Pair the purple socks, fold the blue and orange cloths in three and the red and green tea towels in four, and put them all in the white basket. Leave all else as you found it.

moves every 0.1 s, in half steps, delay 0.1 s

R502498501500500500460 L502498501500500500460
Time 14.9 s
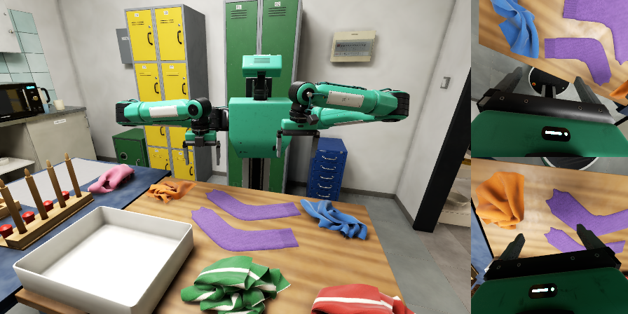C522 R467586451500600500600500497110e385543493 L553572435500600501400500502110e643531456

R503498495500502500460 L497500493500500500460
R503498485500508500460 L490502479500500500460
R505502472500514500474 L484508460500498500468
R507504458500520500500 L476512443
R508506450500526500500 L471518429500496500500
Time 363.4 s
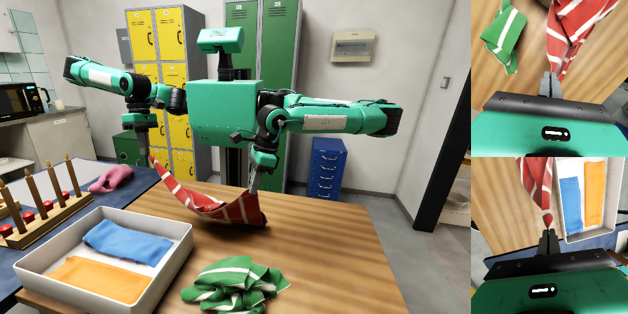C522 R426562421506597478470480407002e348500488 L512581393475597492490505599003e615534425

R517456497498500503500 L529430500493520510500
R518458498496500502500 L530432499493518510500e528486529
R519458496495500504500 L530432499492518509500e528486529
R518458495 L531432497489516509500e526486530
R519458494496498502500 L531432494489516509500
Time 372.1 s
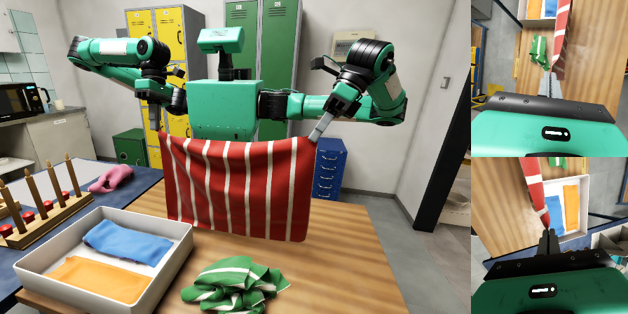C522 R441541411498595470473471408002e363486478 L545541380448584488529531590003e635532449

R511520547503500499500e495498507 L511518547504500498500
R513522545504500498500e499498504 L511522544506502499500
R512526542506500499500 L510528541506502499500
R509532540507500497500 L510530538506500499500
R507534539507500497500 L510532538507500497500
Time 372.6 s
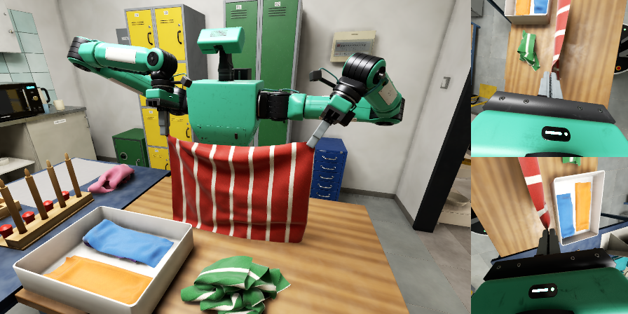C522 R444547421499596473473474407002e362486479 L548547390448585491530528591003e639534457

R508534537506500499500 L508534537507500497500
R509536536506500499500 L507534536
R509538536507500497500 L509536536504500498500
R506538533 L509538533507500497500
R507538532504500498500 L507538532507500497500
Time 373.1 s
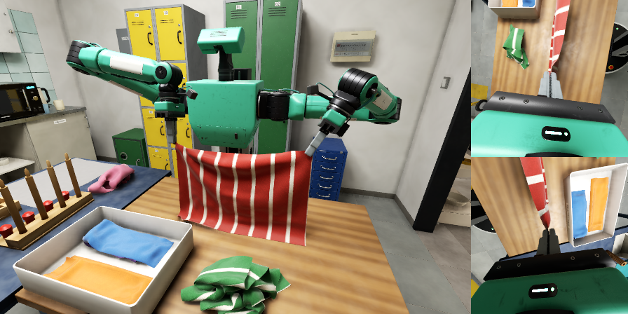C522 R447557430501598478472480406002e361489477 L551556400450586495530523592003e642535466

R507538532507498497500e502510489 L507538532506500499500
R509540533507498497500 L509538533506500499500
R508538535506500499500 L508538535506500499500
R508538535506500499500 L508538535507500497500
R508536535507500497500 L508536535507500497500
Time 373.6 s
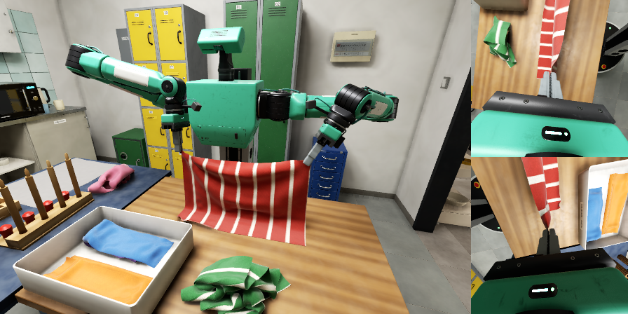C522 R449568438502599483472484405002e361492475 L553567408451587500530517594003e645535474

R508536537509500497500 L509534536509500497500e506504519
R510534538511500495500 L510534538509500497500e506506516
R510534538512500496500 L510534538509500497500
R510534538511500498500 L510532538511500495500
R509534540509500497500 L510534538512502496500
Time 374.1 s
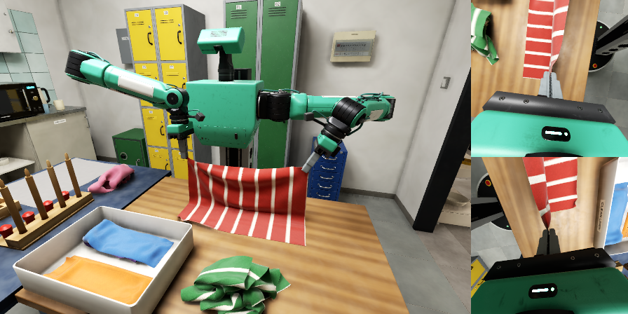C522 R451578447505600492472494404002e362497471 L556577417453588507530509595003e647536480

R509534540511500495500e502518487 L510534538512500496500
R509532540512500496500 L509532540509500497500
R512532540511500498500 L510530541509500497500
R509528536509500497500 L509526536509500497500
R507522529507500497500 L507522529509500497500
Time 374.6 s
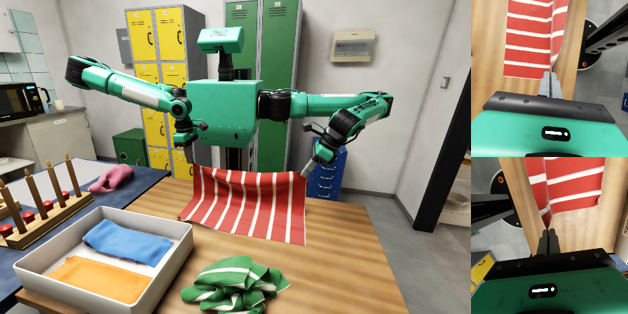C522 R454587457508600502472504404002e363502467 L559586427455588516531499595003e648534486

R504516522507500497500 L504514522
R503510517 L503508517504500498500e502506504
R502504511 L502504511
hold
hold
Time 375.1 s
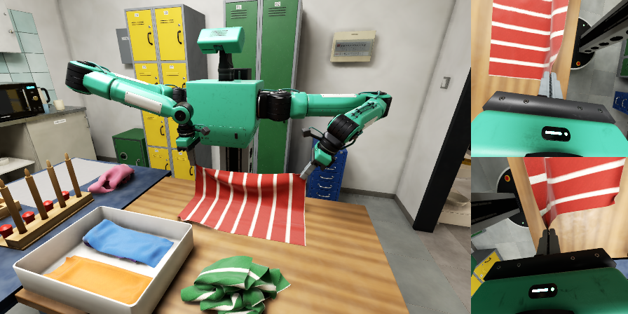C522 R456591462509599507472509404002e364505465 L560591432457588520531493595003e648535489

hold
hold
hold
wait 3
R496500495501500498500 L499496494503500499500
R492500487503500499500 L497496486506500499500
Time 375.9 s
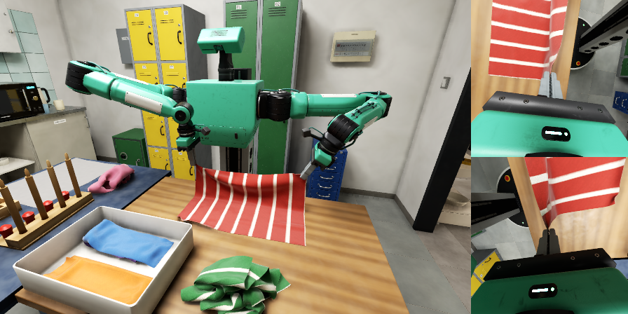C522 R456591462509599506472509404002e364505465 L560591432457588520531493595003e648535488

R490500476506500499500 L495496475507500497500
R489500470507500497500 L495496468509500497500
R486500464507500497500 L494496462512500496500
R486500461507500497500e493510503 L494496459513500495500
R485504458506500499500 L492502458511500495500
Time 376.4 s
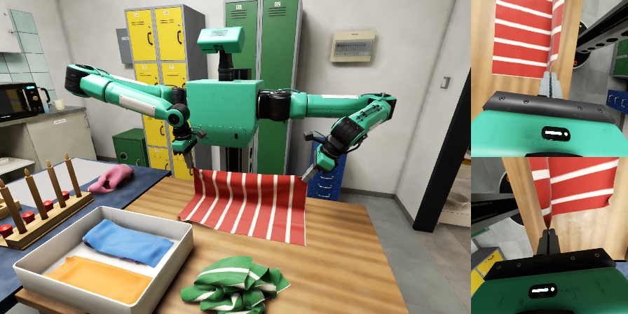C522 R454591455511599511472514405002e361508466 L560590424459587527530485594003e646536478

R485510458504500498500 L492508458508500496500
R486518461 L491516460505500496500
R486522461503500499500 L490520462505500496500
R487524462503500499500 L489524463505502496500
R488524465503500499500 L491526464504502498500
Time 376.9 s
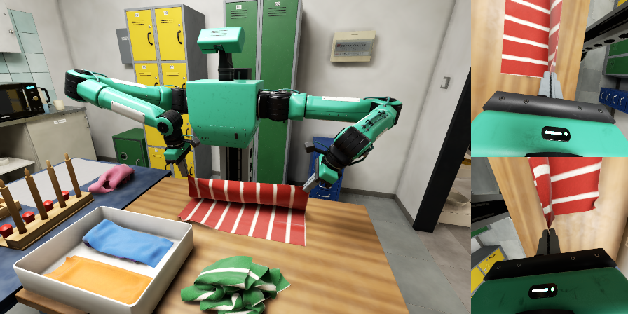C522 R450596443512598516473519406002e360514464 L557594412462586535530476592003e640538460

R486526464503500499500 L489528466504500498500
R488526465 L489526466503500495500
R488526465e508516488 L489528466503500495500
R488528465e508516488 L488530468
R488530468e508520488 L488532468502500497500
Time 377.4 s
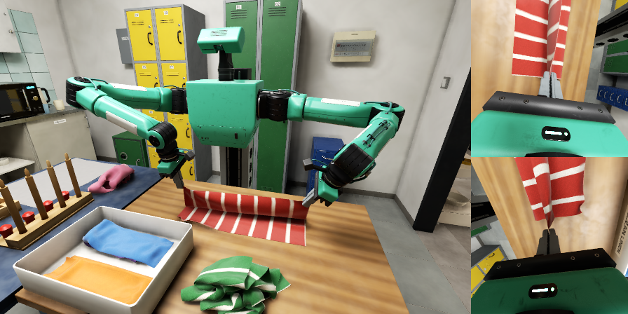C522 R447602433513598518473521406002e361518462 L555601403465585539530471591003e636540451

R488530468e508520488 L490530469502500497500
R488532468 L489532470504500498500
R489534470 L490534472
R489536473 L491536474501500498500e473508465
R489534473497500501500 L493536475
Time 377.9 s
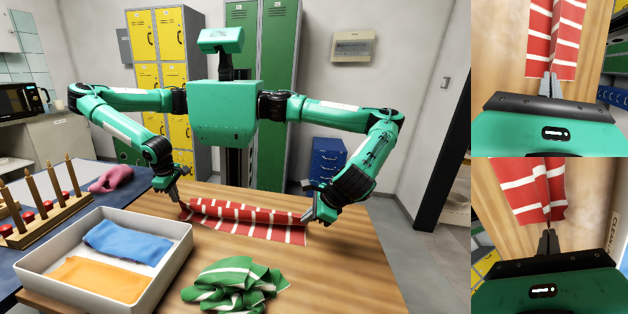C522 R444611424513598518473521406002e363524459 L552611394466584542530468590003e630544442

R491532477 L493532478
R494526481 L494528484
R495520489 L495520489
R496512492497500501500 L496514495
R497506498 L498506499
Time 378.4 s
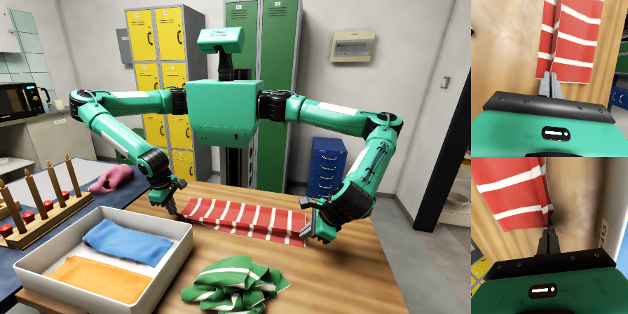C522 R443619418512598517473520406002e365529457 L551619389466584542530467590003e625546437

hold
hold
hold
R499498502503500499500 L499498502502500497500
L500498500505500496500
R497498501506500499500 L498498499511502495500
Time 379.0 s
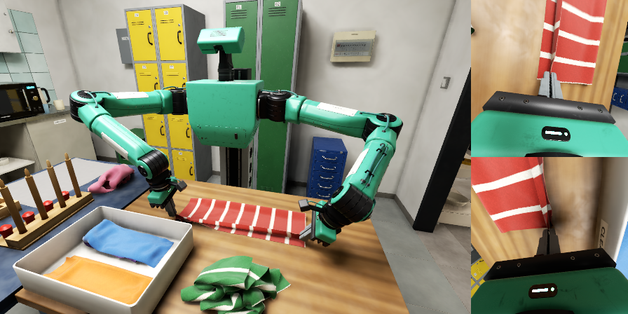C522 R443620418512598517473520406002e365530457 L551620388467584542529467590003e625547436

R498498499507500497500 L498498499513502495500
R498498499509500497500 L499500497515502493500
R498498499509500497500 L499500497516502491500
R497498501508500498500 L498500499516500491500
R497498501506500499500 L500498500512500494500
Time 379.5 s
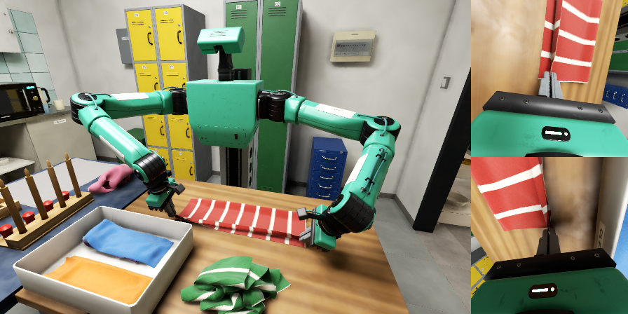C522 R442620417514596524473527408002e366532456 L551621387472580553528455584003e620549430

R497498501504500498500 L500498500508502496500
R497498501504500498500 L500498500507502497500
L499498502504500498500
R499498502
hold
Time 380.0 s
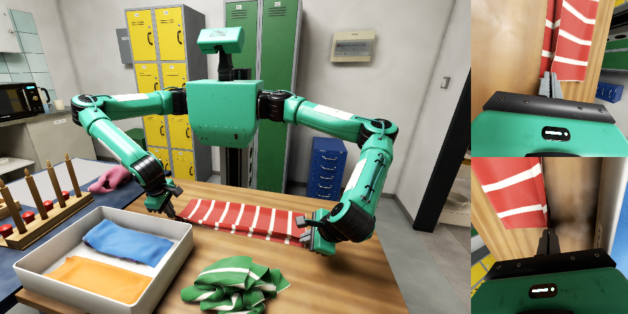C522 R442620416516595528473531409002e367533456 L551621387475577559527447580003e616550427

hold
R499498502500500500516 L499498502500500500516
R497496501 L500496500
R498494499 L498494499
R498492499 L497494498
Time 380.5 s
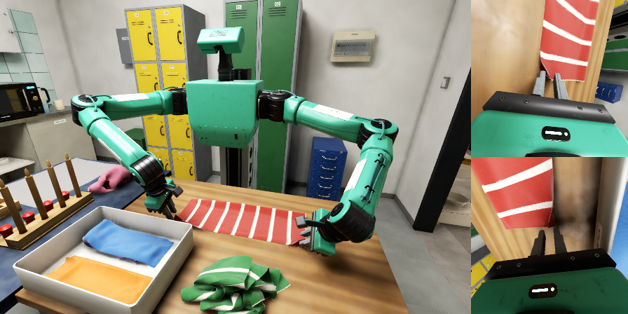C522 R442620416516595528473531409018e367533456 L551621387475577559527447580019e616550427

R498492499 L497494498
R497494498 L497494498
R497494498 L497494498
R498494499 L498494499
L498494499
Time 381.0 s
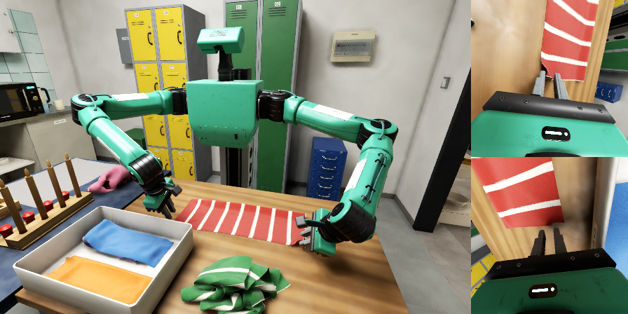C522 R442618415516595528473531409018e367532456 L550620385475577559527447580019e615550427

R499496502
hold
L499498502
hold
hold
R496490502 L501490498
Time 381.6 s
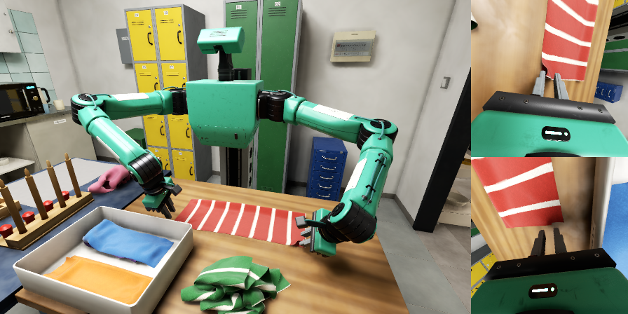C522 R442618415516595528473531409018e367532456 L550620385475577559527447580019e615550426

R494480501 L503480495
R493468500 L507468493
R493460500499502502500e498474503 L507460493497498498500e503482499
R496456499495506504500 L504458498490494493500e513472509
R503458499493512507500 L498458506482492490500
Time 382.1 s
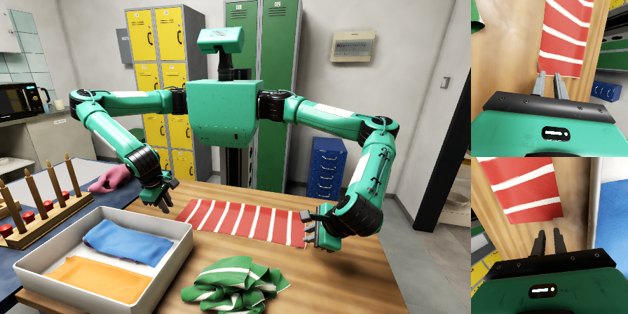C522 R440611414515595527472530409018e366528457 L552613383475578557525448582019e616547427

R507462500492516509500 L497460515477490487500
R509466501490514508500 L494462523477490487500
R511474502490512508500 L492468526482490488500
R511480502494510505500 L490476525487492491500
R511488502497508505500 L491482520490496493500
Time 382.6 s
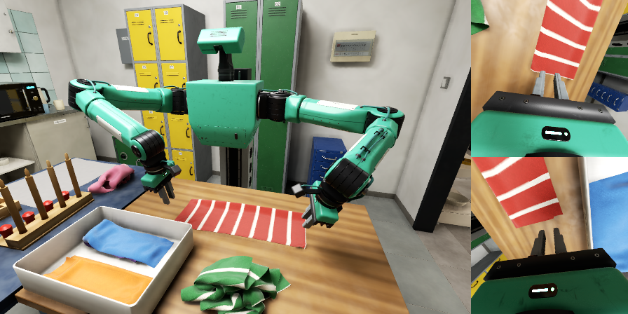C522 R443602414511598517458520411018e366519458 L550604388481590539512462592019e624540434

R508492503 L493488517493496495500
R503496502497502501500
hold
hold
hold
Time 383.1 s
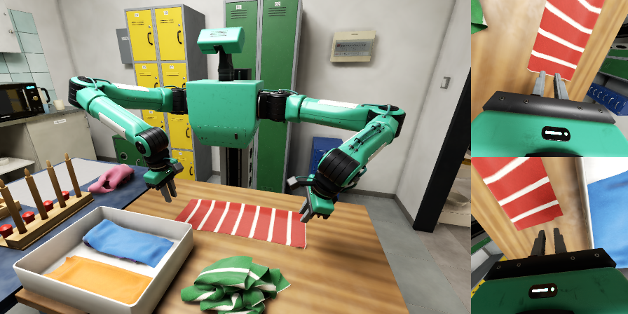C522 R444601414510598515456518412018e367518458 L550602389482591536510465593019e625540436

R504498501502506501540 L495498511497496498540
R513498499501512503540 L491498520494490498540
R519498496499518504540 L487498530491482496535
R525500495499524504521 L483500535490476493500
R531500494499530504500 L479500541488472492500
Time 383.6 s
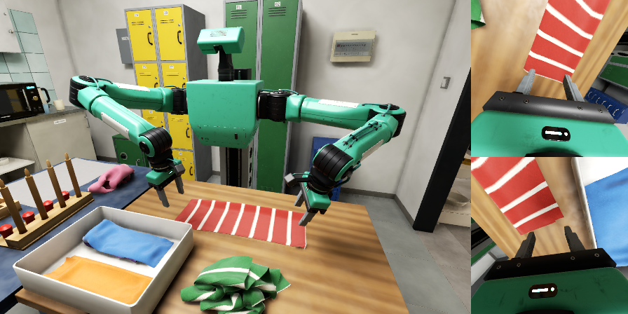C522 R447601413509599515447517417065e369517456 L548603394481593530500469595064e627540438

R533500494501532506500 L476500542488470492500
R536500493501532506500e538488477 L475500543486468493500
R539500493501534506500 L473500542486468493500
R540500491501534506500 L472500541487468491500
R540502491501534506500 L472500541487468491500
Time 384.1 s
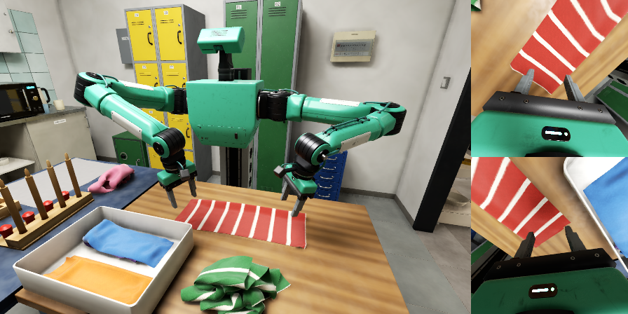C522 R457602411508599513424515437064e378514451 L541603404482598513470482594064e631539444

R540502491499532504500 L471500538487468491500
R542502492498532506500 L469500537487468494500
R542502492500534507500 L468502536488466496500
R542504492501534506500 L468504536491466499500
R543508493499534504500 L466506535492466502500e480500476
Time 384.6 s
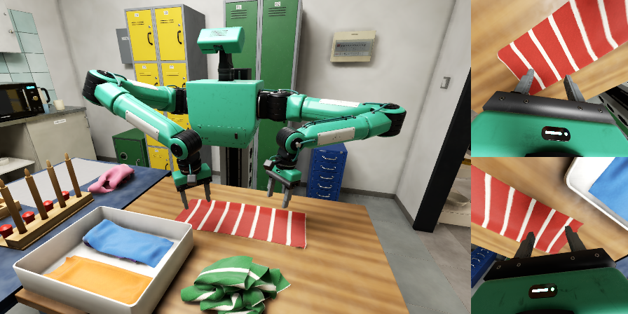C522 R468603408506599511407510463064e389513445 L534604414487599497443495582064e630539442

R545510492499534504500 L465508534492466502500
R546512493498534506500 L463510533492464502500
R547516491498534506500 L461516532492464502500
R547518491498532506500 L460518530490466500500
R549520492499532504500 L458520532490466500500
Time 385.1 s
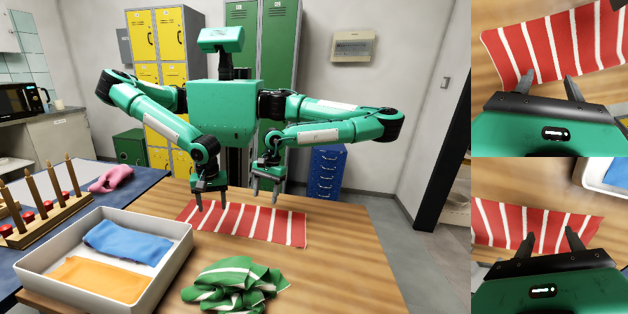C522 R482607405503600508400504497064e406513440 L523608423490598484418501557064e621543431

R552524492499534504500 L457522531492466502500
R552528492499534504500 L455524530492466502500e434532445
R549532492498528503500e564516488 L455530527492470504500e435532450
R543532493496520502500e557516491 L459532525494478505500
R534526497496514502500e542520492 L469526520497486505500
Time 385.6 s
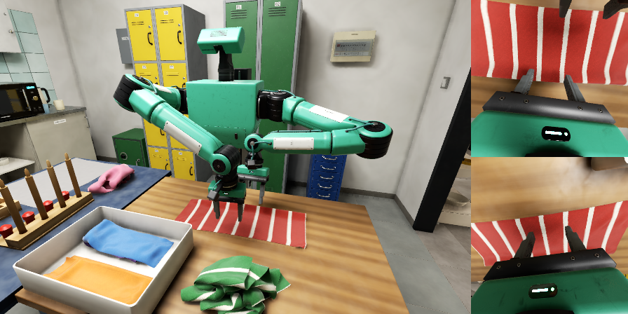C522 R494614402502600507402500522064e419516437 L513615429493597475406502534064e607550420

R524522500497510501500e528520495 L478520514497490505500
R512512501 L487510508
hold
hold
hold
hold
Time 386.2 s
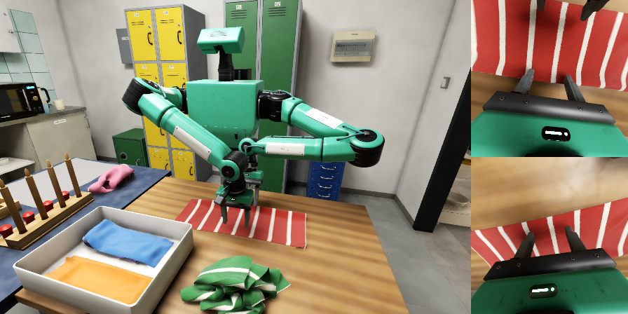C522 R499618402502600505404500528064e425519436 L509618431492596473404500528064e600555416

hold
L500498500
hold
L500498500
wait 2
R499502502 L498502503
R499504502 L498506503
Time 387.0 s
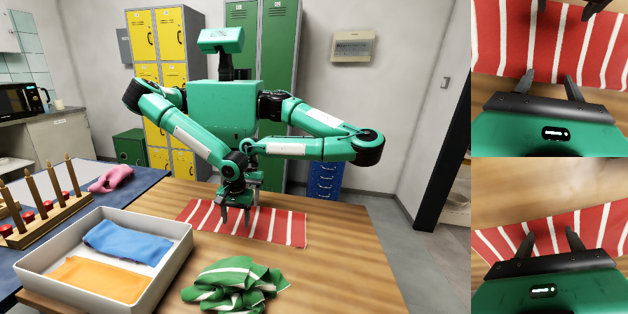C522 R499619401502600505404500528064e425519436 L509619431492596473404500528064e601555416

R498510503 L496510502
R498512503 L496512502
R499516502e501524496 L498516503
R499516502e496530495 L498516503
R501516503e493534495 L496514502
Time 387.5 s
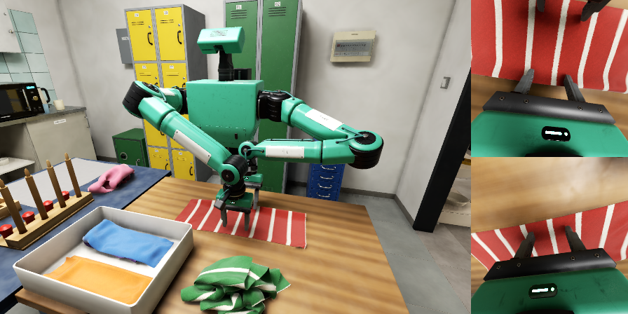C522 R499622401502600505404500528064e426521436 L509622431492596473404500528064e600557416

R499512502e495528497 L496512502
R498510503 L498510503
R499506502 L499508504
hold
L499504502501500498500
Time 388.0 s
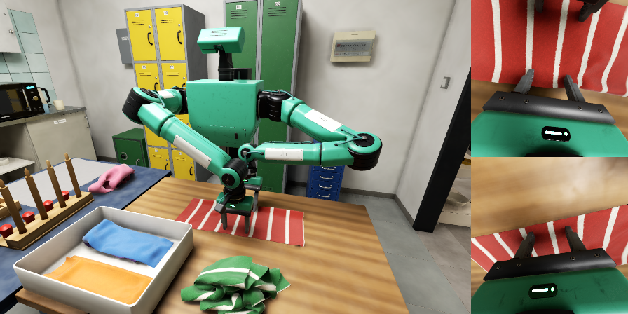C522 R499625402501600505404500528064e424526435 L508624431492596473404499528064e600558417

hold
hold
R499504502500500500490 L501504503501500498490
R499504502500500500490 L501504503501500498490
R499504502500500500490 L501504503500500500490
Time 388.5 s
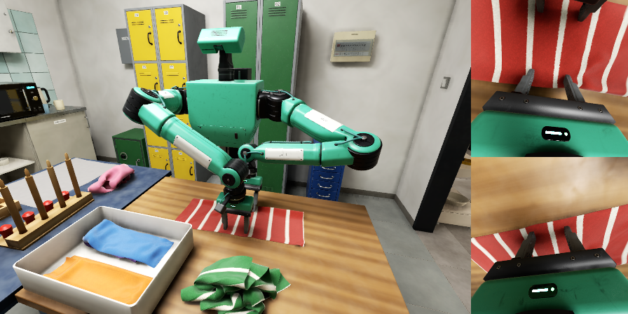C522 R499625402501600505404500528055e425526435 L508624431492596474404500528054e600558417

L501504503498500499496
hold
R498504503501502498497 L499504502501500498500
hold
R499504502500500500500
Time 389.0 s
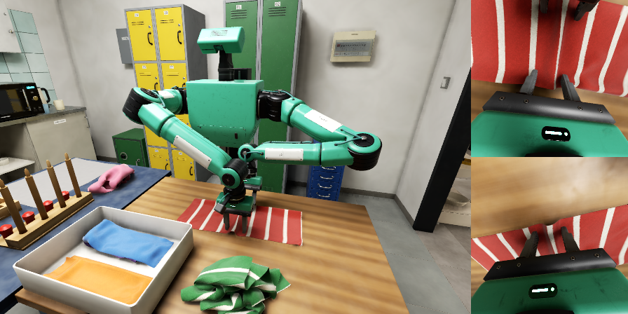C522 R499625402501600505404500528048e425526435 L508624431492596473404500528050e600559417

hold
hold
R498504503500500500490 L501504503501500498490
R498504503500500500490 L501504503501500498490
R499504502500500500497 L501504503500500500491
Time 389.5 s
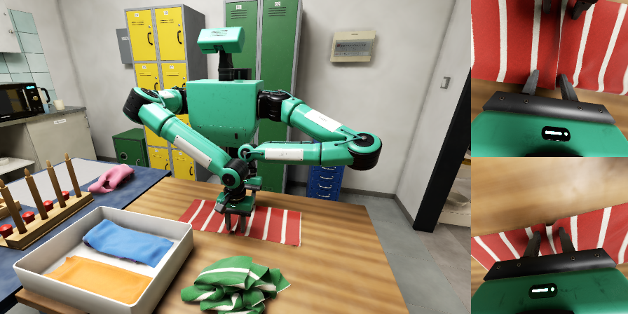C522 R499625402501600505404500528039e425526435 L508624431492596474404500528040e600558417

hold
hold
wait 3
R498504503500500500490 L500504500501500498490
R498504503500500500490 L500504500501500498490
R499504502500500500496 L501504503499500497490
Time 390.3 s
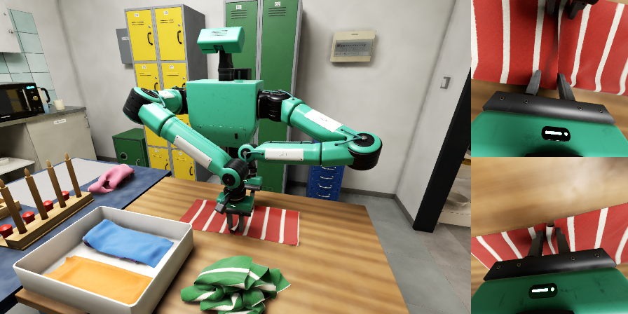C522 R499625402501600505404500528026e425526435 L508624431492596474404499528036e600558417

hold
hold
L502504501500500500500
L502504501500500500496
hold
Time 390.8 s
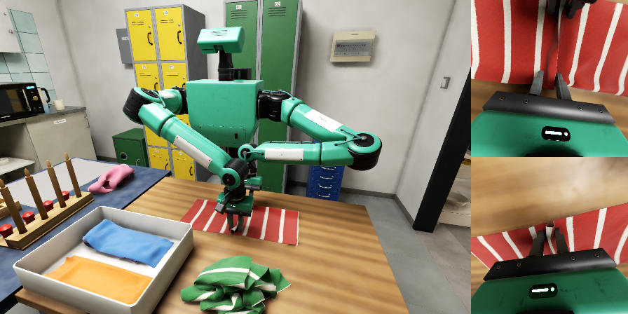C522 R499625402501600505404500528023e425526435 L508624431491596473404499528022e600559417

hold
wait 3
R498504503500500500490 L499504502501500498490
R498504503501500498490 L499504502501500498490
R496504502500500500493 L502504501501500498490
R497504501500500500493 L502504501498500499493
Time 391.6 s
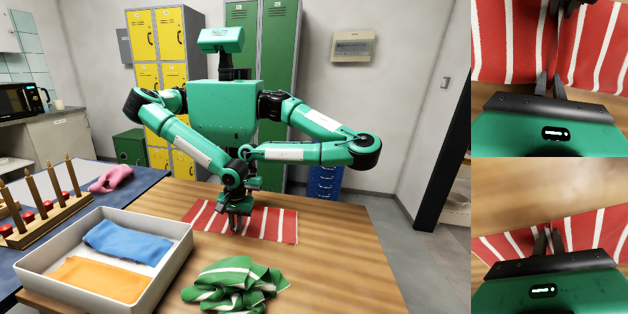C522 R499625402502600505404500528014e425526435 L508624431492596474404499528013e600559417

R499504502500500500495 L502504501498500499494
R499504502500500500495 L501504503501500498495
R499504502500500500495
hold
hold
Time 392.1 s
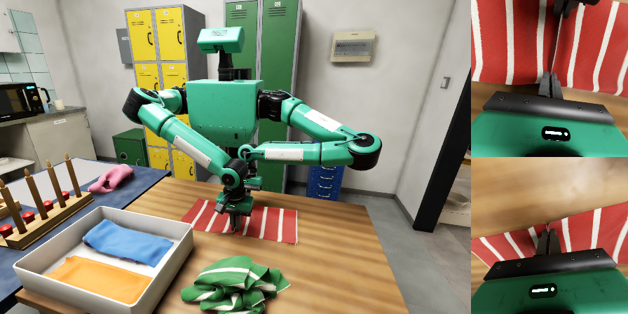C522 R499625402501600505404500528004e424526435 L508624431492596473404500528003e600558417

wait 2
R499496502500500500490 L501496503
R497486501 L499488502
R498472499 L499474502
R497462501 L499462502
R497454501 L499456502
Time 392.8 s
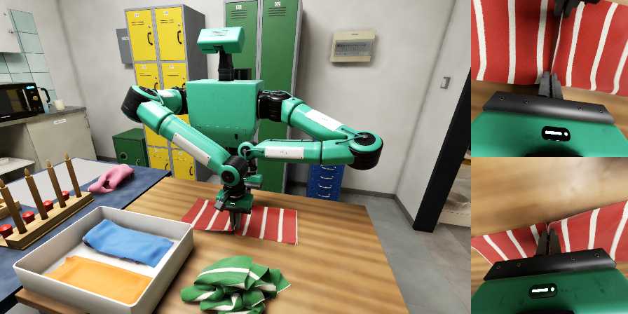C522 R499621401502600506404500528004e424524435 L508621430492596474404500528003e600557416

R496452499 L499452502
R496450499 L497456498e500470493
R496454499 L497472498
R497468501
hold
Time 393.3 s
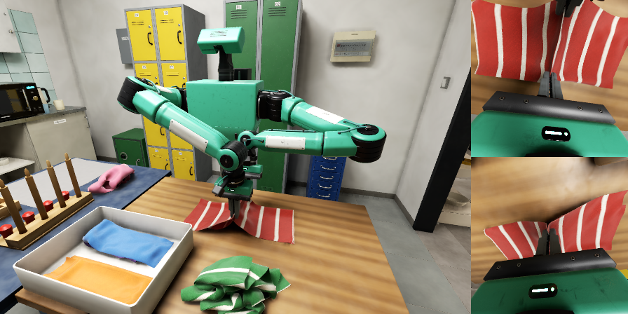C522 R498609401502600505404500528004e421517437 L508611430492596474404500528003e600551415

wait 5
L498500503
hold
hold
L499498504
hold
R498492499 L499490502
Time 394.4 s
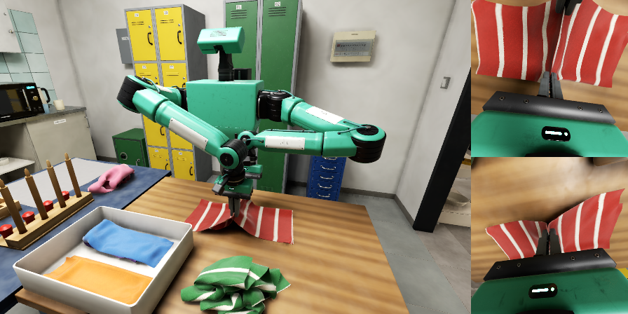C522 R498609401501600506404500528004e421517437 L508612430492596474404500528003e599551415

R496486495501500498500 L498480499503500499500
R496476492504500498500 L498470496506500499500
R496470492506500499500 L496462495507498497500
R497462491507500497500 L496454495508498496500
R495458489507500497500 L496450492508500498500
